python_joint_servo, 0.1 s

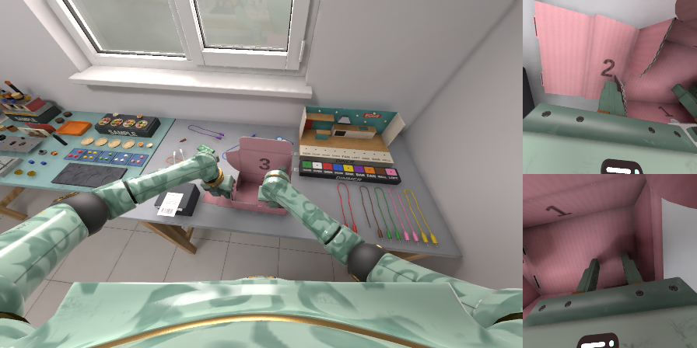R joints 24 4 -46 83 38 -103 83, 433 -49 17, 26 -3 -97, -11 -99 0, 40. L joints 49 30 -73 81 83 -80 62, 451 137 29, 2 -20 -98, -15 -97 19, 0. Torso joints 426. Base. Head 0 54. Camera 109 0 654, 58 0 -81, 0 -100 0
right.servo_j([0.419, 0.067, -0.807, 1.449, 0.658, -1.800, 1.457])
right.gripper.move(0.040)
left.servo_j([0.853, 0.525, -1.278, 1.419, 1.452, -1.400, 1.080])
left.gripper.move(0.000)
torso.move(0.426)
base.move(0.000, 0.000, 0.000)
head.move(0.001, 0.950)

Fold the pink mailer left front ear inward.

right.servo_j([0.424, 0.067, -0.818, 1.417, 0.646, -1.763, 1.447])
left.servo_j([0.880, 0.414, -1.290, 1.317, 1.480, -1.440, 1.105])
head.move(0.003, 0.949)
